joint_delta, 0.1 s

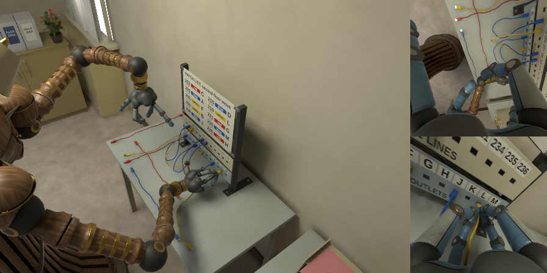R joints 31 58 -109 90 144 62 28, 871 -11 888, 99 12 -9, 9 -97 -23, 0, tips 0 -8 177, 8 2 176, 1 12 178, -12 -4 178. L joints 52 104 -75 115 109 -97 -75, 589 205 1198, 0 0 -100, 76 64 0, 21, tips 0 20 163, 146 0 158, 0 -20 163, -146 0 157. Torso joints 322. Base. Camera 374 -920 2049, 33 68 -65, 91 -42 2

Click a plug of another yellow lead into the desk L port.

R491500509484502491502500t500508495i487498492m500485491r515504491 L500499500499500500499501t500500500i499500501m500500500r500500500 B500500500
